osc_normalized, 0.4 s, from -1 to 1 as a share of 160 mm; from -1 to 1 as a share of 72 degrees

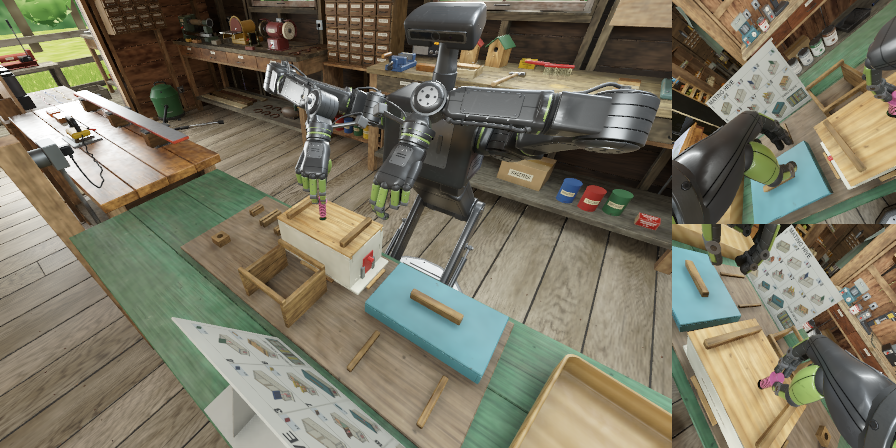R 454 -99 206, 4 -3 -100, 87 49 2, 11, tips 15 33 125, 24 58 126, 6 60 126, -10 42 60, -22 40 54. L 448 94 251, 0 0 -100, -100 0 0, 25, tips 15 -27 124, 24 -67 126, 6 -67 125, -10 -40 66, -21 -39 60. Base. Camera 917 359 646, -58 -51 -63, -64 77 -4

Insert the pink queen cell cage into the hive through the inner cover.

[0.017, -0.003, -0.073, 0.017, 0.022, 0.000, 1.00, 0.000, 0.000, 0.000, 0.000, 0.000, 0.000, 0.000, 0.000, 0.000, 0.000, 0.000, 0.000, 0.000, 0.000, 0.000, 0.000, 0.000, 0.000, 0.000, 0.000, 0.000, 0.47, 0.000, 0.000, 0.000, 0.000, 0.000, 0.000, 0.000, 0.000, 0.000, 0.000, 0.000, 0.000, 0.000, 0.000, 0.000, 0.000, 0.000, 0.000]
